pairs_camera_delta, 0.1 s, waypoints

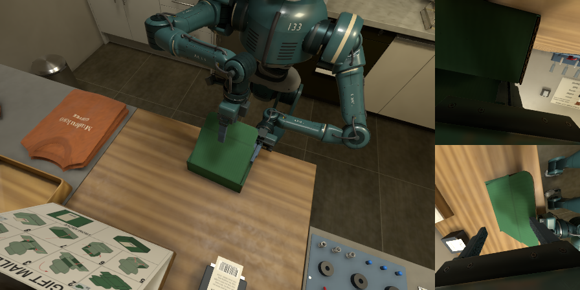R 32 -52 705, -11 65 76, 41 -66 63, 90. L 118 51 804, -45 77 -46, 90 39 -22, 2. Base. Camera 1594, 5 -54 -84

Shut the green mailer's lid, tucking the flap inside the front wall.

R: position x=-1 y=+8 z=+13 rotation rx=-0.2 ry=+0.3 rz=-0.1 | L: position x=+0 y=+1 z=+1 rotation rx=+0.9 ry=+0.3 rz=-0.1 grip=-2 | base forward=+0 left=+0 turn_left=+0.0
